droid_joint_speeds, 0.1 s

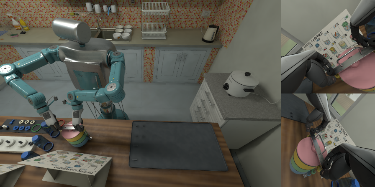R joints 92 39 -105 108 62 -44 37, 478 -84 209, -1 -1 -100, 72 70 -1, 31, tips 15 24 124, 22 70 125, 4 70 126. L joints 94 20 -107 114 50 -92 119, 449 70 211, 0 0 -100, -94 -34 0, 31, tips 15 -24 124, 21 -70 126, 3 -70 125. Torso joints 392. Base. Camera 773 548 991, -66 -13 -74, -19 98 0

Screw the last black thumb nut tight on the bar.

[-0.04, -0.08, 0.08, -0.51, 1.64, 0.09, -2.59, 0.66, 0.000, 0.000, 0.000, 0.000, 0.000, 0.000, 0.000, 0.000, 0.000, -0.20, -0.40, 0.26, -0.61, 0.45, -0.75, 0.79, 0.67, 0.000, 0.000, 0.000, 0.000, 0.000, 0.000, 0.000, 0.000, 0.000, -0.001, 0.000, 0.000, 0.00]
